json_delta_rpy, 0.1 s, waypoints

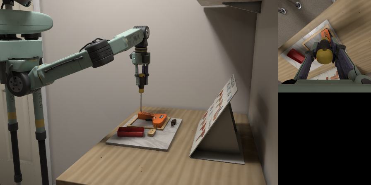R 498 481 210, 0 0 -100, 29 96 0, 30. Camera 1294 -687 449, -56 80 -21, 82 57 0

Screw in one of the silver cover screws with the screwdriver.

{"arm": {"position": {"x": -0.9, "y": -0.4, "z": -2.0}, "rotation": {"roll": 0.0, "pitch": 0.0, "yaw": -30.0}, "grip": 0.00}}
